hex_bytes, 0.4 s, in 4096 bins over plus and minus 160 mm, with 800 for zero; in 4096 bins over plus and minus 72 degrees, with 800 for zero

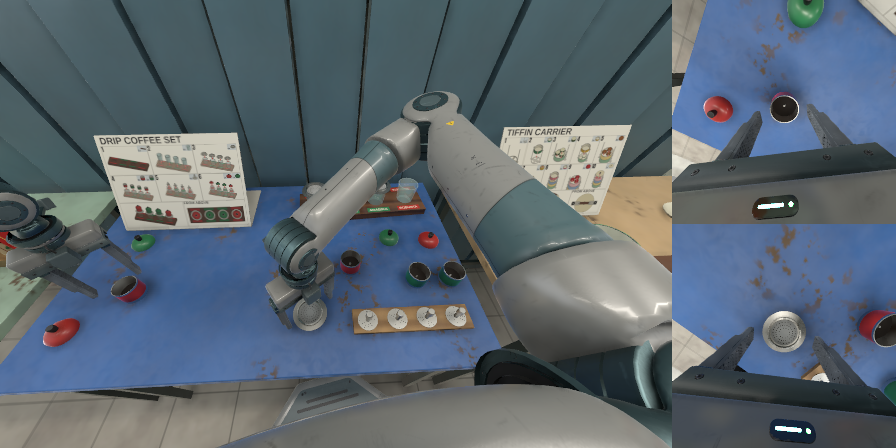R -66 550 208, 0 100 0, 79 0 61, 108. L -552 515 262, 0 100 0, 73 0 68, 82. Base. Head -13 49. Camera 595, 0 75 66, 100 0 0

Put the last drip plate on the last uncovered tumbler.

7FE80492E80080080027F8008008008008008005B7800800800800800
